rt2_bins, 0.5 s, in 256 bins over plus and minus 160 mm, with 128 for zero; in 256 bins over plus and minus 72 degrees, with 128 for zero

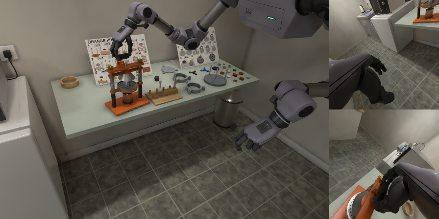R 542 -350 1088, 0 0 -100, 94 35 0, 55, tips 15 10 124, 23 80 126, 5 80 125, -12 42 56, -28 39 51. L 200 256 947, -14 -15 -98, -99 10 12, 59, tips 15 -9 124, 24 -84 125, 5 -84 126, -11 -40 66, -27 -37 60. Base. Camera 713 649 1479, -31 -75 -58, -94 35 6

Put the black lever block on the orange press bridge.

0 128 129 124 130 129 126 149 129 128 128 128 128 128 128 128 128 128 129 127 128 129 127 128 128 128 128 128 128 97 128 128 128 128 128 128 128 128 128 128 128 128 128 128 128 128 128 128
